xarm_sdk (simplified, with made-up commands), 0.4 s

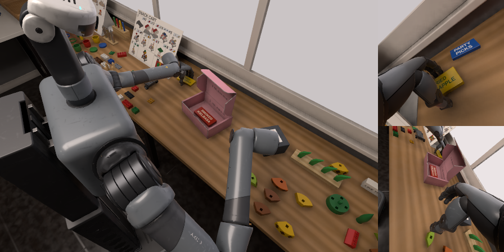R 476 -173 985, -3 -7 -100, 48 87 -7, 67, tips 17 5 124, 27 88 125, 6 89 125, -16 89 121. L 616 480 816, 4 -3 -100, -94 -34 -3, 72, tips 17 -2 123, 28 -90 125, 6 -90 124, -17 -91 121. Base. Camera 78 -450 1710, 32 53 -79, 86 -52 0
right.set_servo_cartesian([476.0, -173.0, 985.4, -175.9, 0.5, 151.1])
right.set_gripper_position(592)
right.move_thumb(16.5, 5.1, 124.0)
right.move_index(27.4, 88.5, 124.7)
right.move_middle(5.6, 88.5, 124.7)
right.move_ring(-16.4, 88.9, 120.9)
left.set_servo_cartesian([615.9, 479.7, 816.5, -178.1, -2.3, -70.0])
left.set_gripper_position(638)
left.move_thumb(16.6, -1.6, 123.3)
left.move_index(27.5, -90.2, 124.7)
left.move_middle(5.6, -90.2, 124.5)
left.move_ring(-16.5, -91.1, 121.1)
base.move(0.0, 0.0, 0.0)

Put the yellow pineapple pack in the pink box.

right.set_servo_cartesian([476.1, -172.9, 985.4, -175.9, 0.5, 151.1])
right.set_gripper_position(594)
right.move_thumb(16.6, 5.2, 124.0)
right.move_index(27.6, 88.6, 124.8)
right.move_middle(5.6, 89.1, 124.6)
right.move_ring(-16.4, 88.8, 120.9)
left.set_servo_cartesian([615.8, 479.8, 815.9, -178.1, -2.3, -70.0])
left.set_gripper_position(581)
left.move_thumb(16.7, -6.0, 123.7)
left.move_index(27.5, -86.2, 124.7)
left.move_middle(5.6, -86.2, 124.5)
left.move_ring(-16.6, -87.1, 121.1)
